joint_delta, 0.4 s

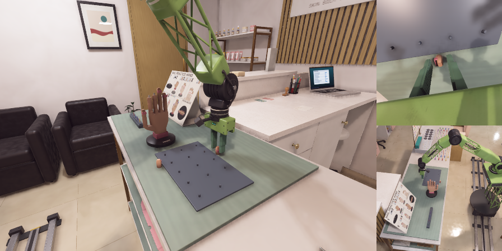R joints -1 54 84 0 42 9, 985 14 29, 0 0 -100, 13 99 0, 33. Torso joints 690. Base. Camera 525 -340 362, 61 70 -37, 74 -67 -3

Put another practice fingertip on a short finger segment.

R500506502500492500500 B500500500
